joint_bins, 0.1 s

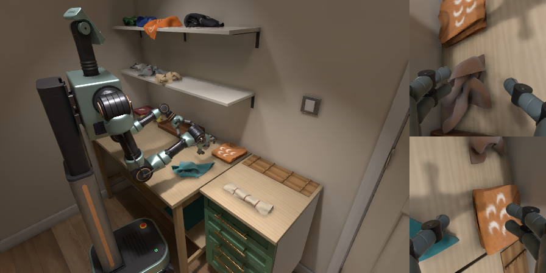R joints 4 -2 108 23 -76 -7, 557 -136 121, 56 40 -72, 79 0 61, 70, tips 0 -45 146, 12 43 147, -12 43 147. L joints 6 -8 103 24 -75 -9, 565 85 118, 52 -50 -69, -80 -2 -59, 65, tips 0 42 145, 12 -40 147, -12 -41 147. Torso joints 749. Base. Camera -82 -1095 816, 48 74 -48, 83 -55 -3

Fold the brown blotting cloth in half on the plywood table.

128 128 128 128 128 128 142 128 128 128 128 128 128 128 128 128 131 128 122 123 129 134 123 128 126 128 128 130 128 128 129 128 128 128 128 128
